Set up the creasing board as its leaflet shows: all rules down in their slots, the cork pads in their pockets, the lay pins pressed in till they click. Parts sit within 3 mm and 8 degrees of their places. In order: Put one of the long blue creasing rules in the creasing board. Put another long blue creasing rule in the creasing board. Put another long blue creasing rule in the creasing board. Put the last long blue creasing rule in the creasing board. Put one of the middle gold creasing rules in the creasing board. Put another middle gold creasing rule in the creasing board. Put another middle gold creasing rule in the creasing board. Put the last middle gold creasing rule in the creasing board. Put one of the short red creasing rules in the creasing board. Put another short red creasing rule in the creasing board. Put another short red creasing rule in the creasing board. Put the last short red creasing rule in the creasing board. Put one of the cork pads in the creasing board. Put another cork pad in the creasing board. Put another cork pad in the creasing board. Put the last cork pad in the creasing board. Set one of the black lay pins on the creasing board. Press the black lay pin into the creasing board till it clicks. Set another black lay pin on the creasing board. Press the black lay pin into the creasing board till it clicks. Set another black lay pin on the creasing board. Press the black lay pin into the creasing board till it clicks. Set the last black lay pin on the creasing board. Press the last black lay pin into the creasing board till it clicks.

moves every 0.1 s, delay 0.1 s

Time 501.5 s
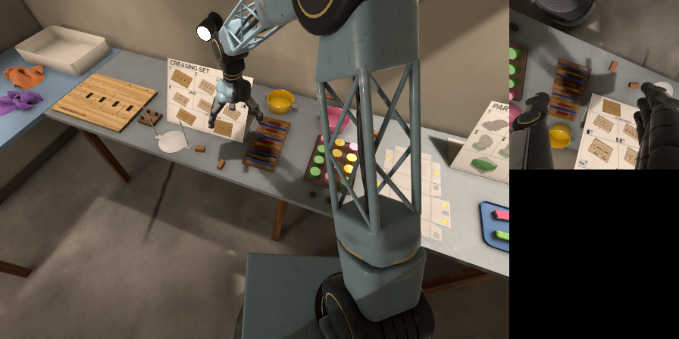C556 R487666411500600500400500505152t500408676i530590678m500590678r470590678e532528329 E503556

hold
Ri500503499r500503499
Ri500513494r500513494
Ri500520490r500520490
Ri500528482r500528482
Ri500522485r500522485
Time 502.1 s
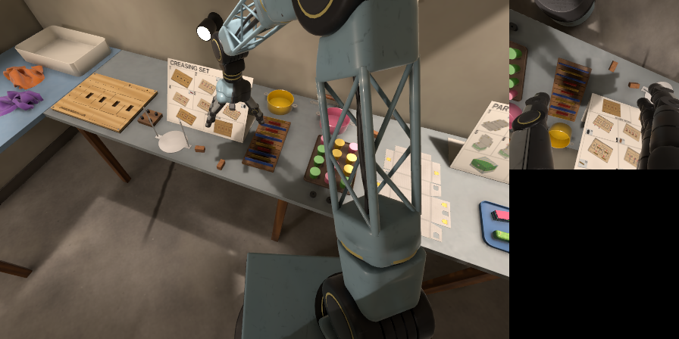C556 R487666411500600500400500505152t500408676i530605672m500590678r470605672e532528329 E503556

Ri500515489r500515489
Ri500508494r500508494
hold
hold
R507499498t500504500m500497500
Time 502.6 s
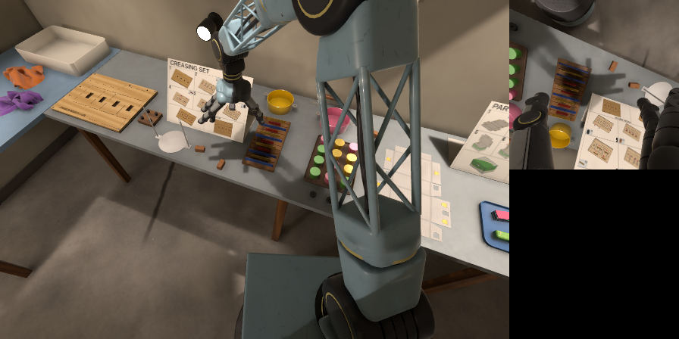C556 R487666411500600500400500505152t500407676i530624658m500590678r470624658e532528329 E503556

R519498496t500507500m500493500
R533497493500501500500t500510500m500490500
R543496491500503500500t500511500m500489500
R549496490500504500500t500510499m500489499
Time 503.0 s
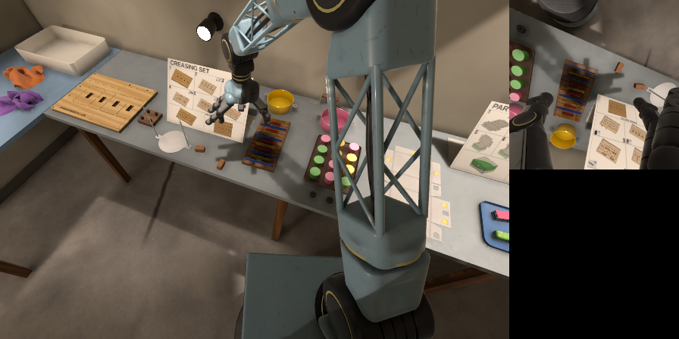C556 R496665409500600500400500506142t500416676i530624658m500581679r470624658e535526327 E503556

R553496489500504500500t500508499m500489499
R554496488500504500500t500506499m500490499
R554495488500505500500t500506500m500490500
R554495488499505500500t500507500m500489500
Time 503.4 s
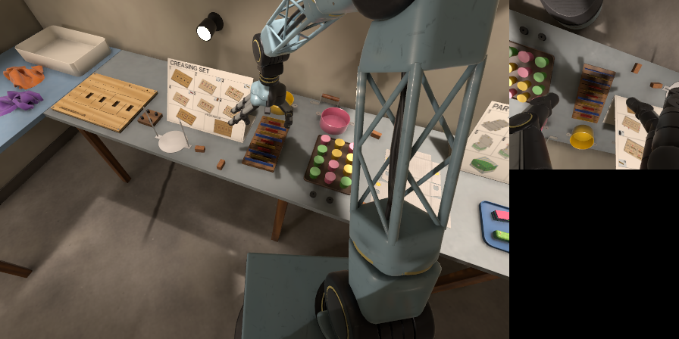C556 R517664405500600501401500512119t500425676i530624658m500568678r470624658e544521321 E503556

R554495489499505499500t500508500m500488500
R555497489500506499500t500509500m500488500
R554499488500506499500t500509500m500488500
R554501488500506500500t500509500m500488500
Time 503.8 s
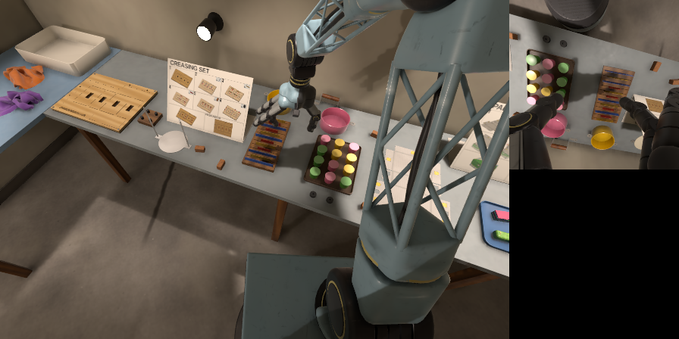C556 R539662400500600501402500520098t500433676i530624658m500555678r470624658e553516315 E503556

R554504489499505500500t500509500m500488500
R553509489499505500500t500509500m500488500
R552512489500505499500t500509500m500488500
R552515489500506499500t500509500m500488500
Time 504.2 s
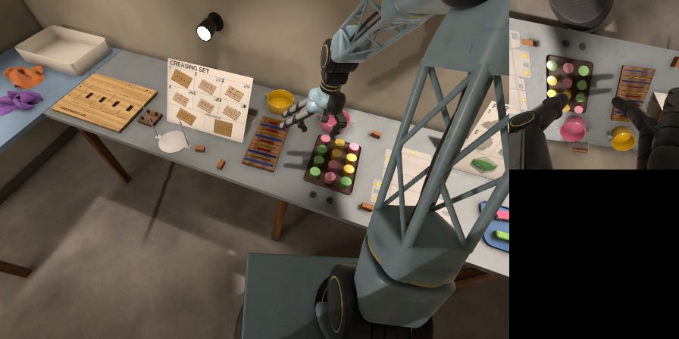C556 R561665395499600500404499527074t500443676i530624658m500541678r470624658e561515312 E503556

R552516489500506500500t500510500m500488500
R552517489500505500500t500511500m500489500e516505507
R551518489500505499500t500512500m500489500e516506507
R550518489500505499500t500512500m500489500e519507508
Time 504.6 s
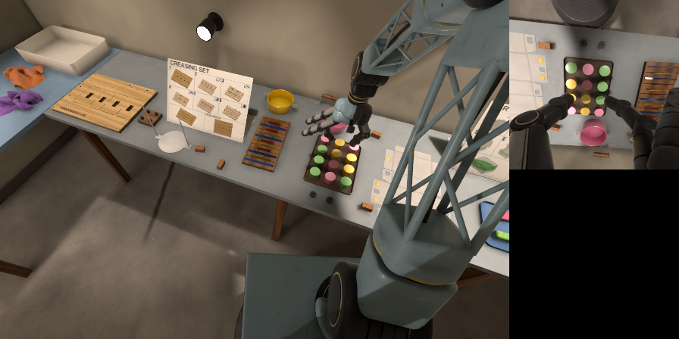C556 R582671391499600500406499534050t500454676i530624658m500527678r470624658e568516313 E503556

R551518489500505499500t500512500m500489500
R552517489500505500500t500512500m500495500
R550516489500504500500t500513500m500495500
R545515490500503500500t500513500m500497500
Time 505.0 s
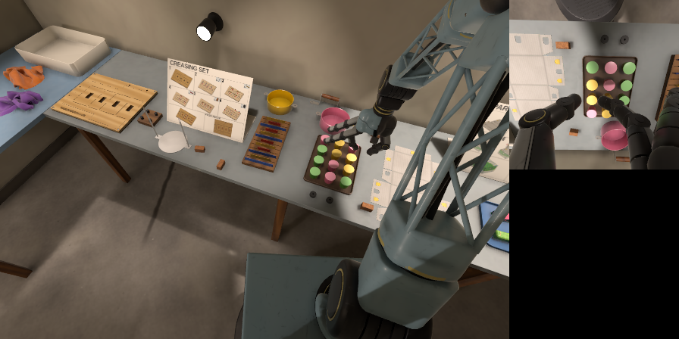C556 R603679386499600500409500541027t500467676i530624658m500517678r470624658e578520316 E503556

R537513492500502499500t500513500
R524508495t500512500
R511503498t500506498i500499500m500490497r500499500
Rt500501499i500501499m500499500r500501499
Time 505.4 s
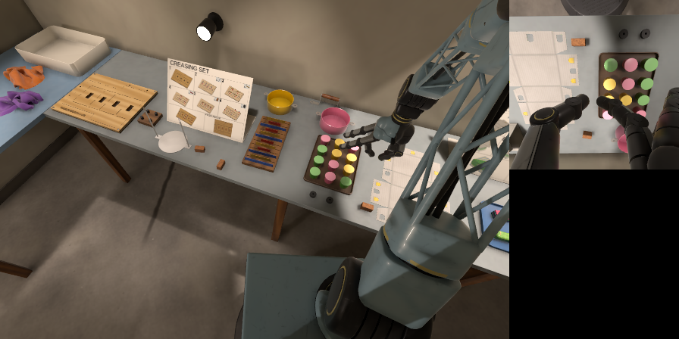C556 R617683384500600500410500543010t500481676i530623658m500514678r470623658e586523319 E503556

Rt500502500
R499500500t500506498i500503497m500496498r500503497
Rt500500501i500504497m500503501r500504497 B500500502
Rt500499500m500501500 B500500508
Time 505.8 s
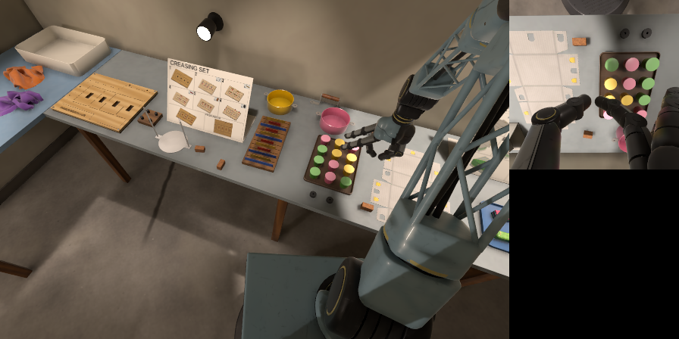C556 R617683384500600500410500543002t500484675i530621660m500510677r470621660e586523319 E503556

Rt500500501m500504502 B500500516
B500500524
R499500500 B500500532
Rm500501500 B500500540
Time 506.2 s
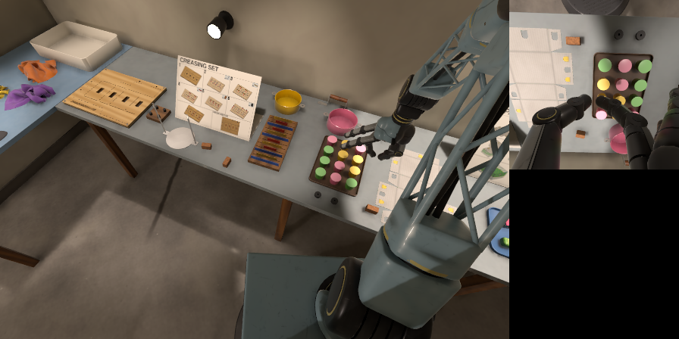C556 R617683384500600500410500543006t500484676i530624657m500513678r470624657e587523318 E503556

B500500547
B500500554
R499500501 B500500560
B500500566
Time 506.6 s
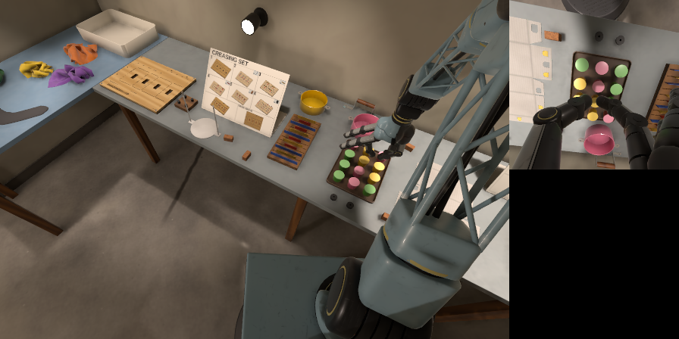C556 R617683384500600500410500543006t500484676i530625657m500513678r470625657e588523318 E503556

B500500570
B500500575
B500500578
B500500581
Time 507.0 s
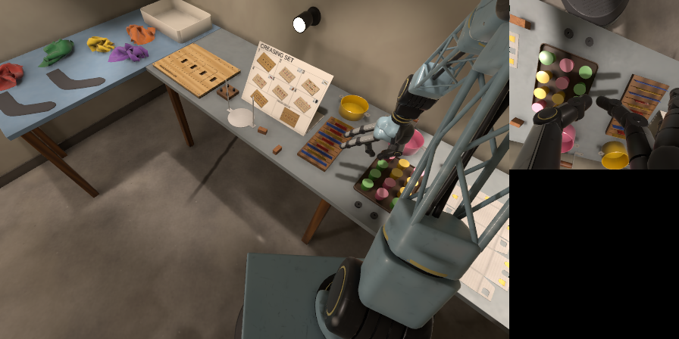C556 R616683384500600500410500543006t500484676i530625657m500513678r470625657e588523318 E503556

B500500582
B500500583
B500500583
B500500583
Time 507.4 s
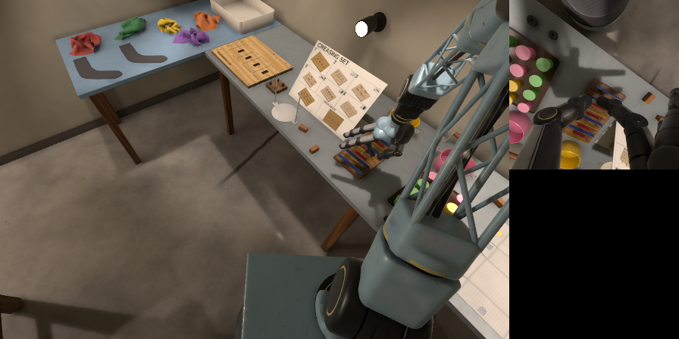C556 R616683384500600500410500543006t500484676i530625657m500514678r470625657e588523318 E503556

B500500581
B500500579
B500500576
B500500572
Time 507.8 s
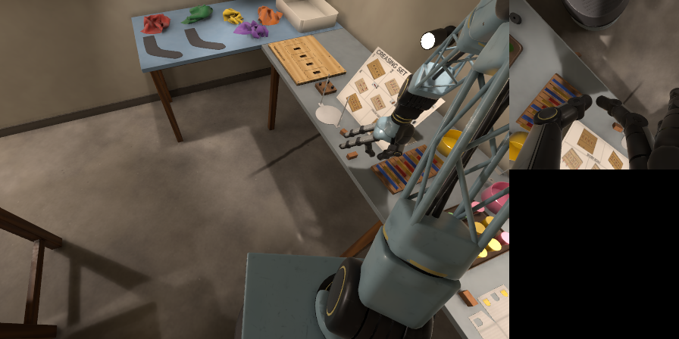C556 R616683384500600500410500543006t500484676i530625657m500514678r470625657e588523318 E503556

B500500567
B500500561
B500500555
B500500549
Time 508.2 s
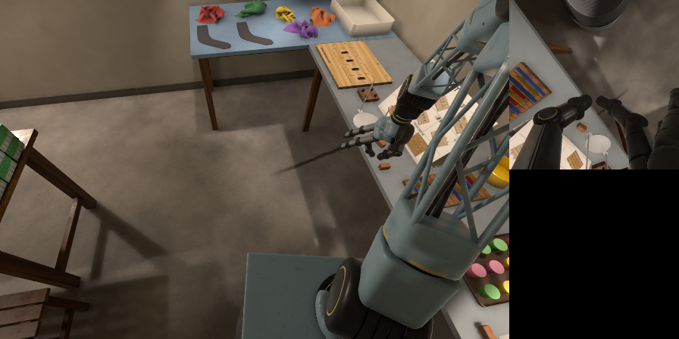C556 R616683384500600500410501543006t500484676i530625657m500514678r470625657e587523318 E503556

B500500542
R501500499 B500500534
B500500526
B500500518
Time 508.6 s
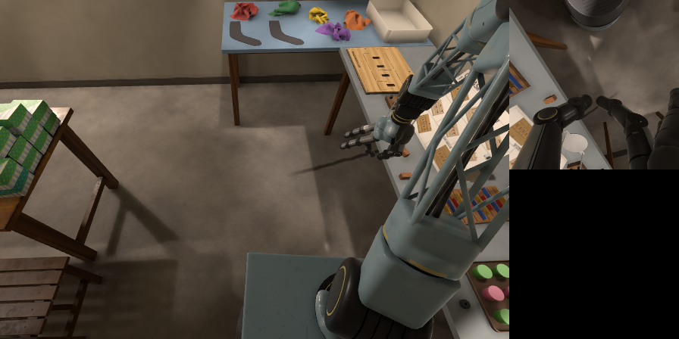C556 R617683384500600500410501543006t500484676i530625657m500514678r470625657e587523319 E503556

B500500510
R501499500 B501500503
B505500500
R501500500 B510500500
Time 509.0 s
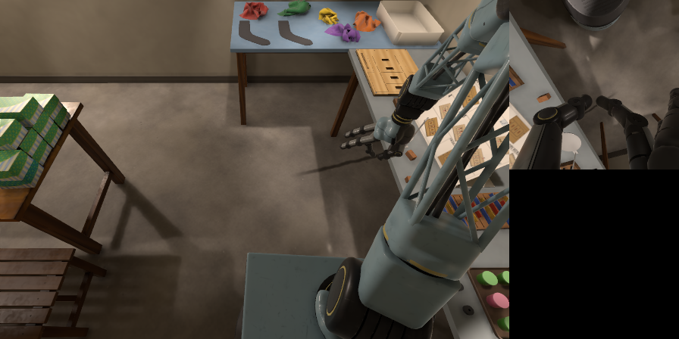C556 R617683384500600500410500543006t500484676i530625657m500514678r470625657e586523319 E503556

B516500500
B521500500
B527500499
B533500499
